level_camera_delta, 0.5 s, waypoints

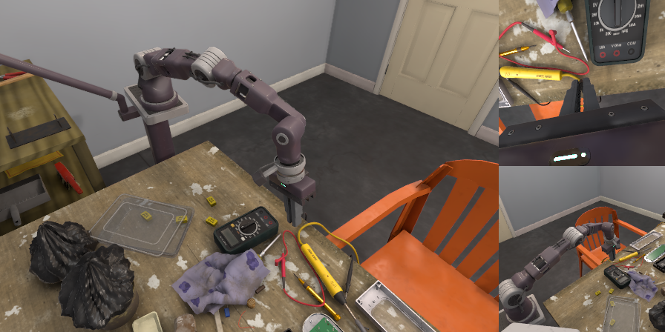R 115 623 491, 14 98 -11, -62 17 77, 8. Camera 683, 0 67 75, 100 0 0

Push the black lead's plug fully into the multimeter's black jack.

R426477540512508515492
